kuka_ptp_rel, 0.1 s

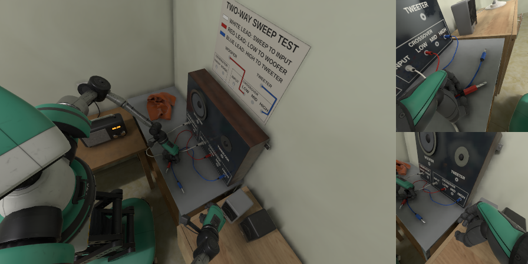R joints -48 147 21 103 -141 -16 -83, 504 -109 159, -13 36 -92, 82 57 11, 19, tips 15 30 124, 21 64 125, 4 64 125, -12 65 122, -28 67 109. L joints 50 75 -82 107 91 -23 -4, 405 228 -2, -15 -28 -95, -88 48 0, 8, tips 18 -31 106, 18 -63 108, 6 -43 74, -10 -40 66, -21 -39 59. Torso joints 296. Base. Camera 368 -275 948, 21 58 -79, 97 -23 8

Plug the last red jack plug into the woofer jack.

R: PTP_REL {A1 -0.10, A2 0.12, A3 0.01, A4 -0.18, A5 0.02, A6 -0.09, A7 0.06}
L: PTP_REL {A1 -0.05, A2 -0.28, A3 -0.01, A4 -0.32, A5 0.04, A6 0.02, A7 -0.10}
L: GRIP(2.2)
L: SET_index({index_x 0.1, index_y 1.1, index_z 0.1})
